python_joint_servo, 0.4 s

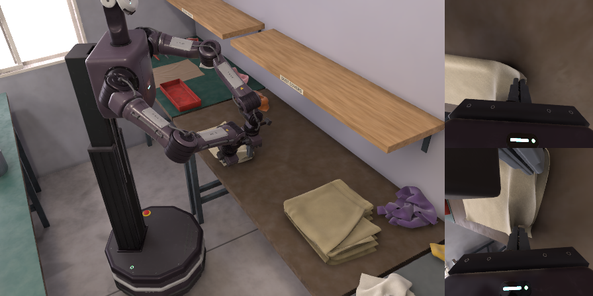R joints 61 33 -92 86 -54 9 106, 411 -18 18, -22 52 -82, 45 -69 -56, 2. L joints 83 -6 -121 51 -67 16 0, 522 6 30, -9 6 -99, 49 -87 -10, 2. Torso joints 766. Base. Camera 552 -1492 1176, -8 80 -59, 100 5 -7
right.servo_j([1.071, 0.580, -1.612, 1.497, -0.949, 0.155, 1.847])
right.gripper.move(0.002)
left.servo_j([1.451, -0.104, -2.119, 0.884, -1.169, 0.279, 0.003])
left.gripper.move(0.002)
torso.move(0.766)
base.move(0.000, 0.000, 0.000)

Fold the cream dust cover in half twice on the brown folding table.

right.servo_j([1.066, 0.580, -1.615, 1.484, -0.945, 0.158, 1.837])
right.gripper.move(0.000)
left.servo_j([1.446, -0.114, -2.123, 0.867, -1.169, 0.286, -0.002])
left.gripper.move(0.000)
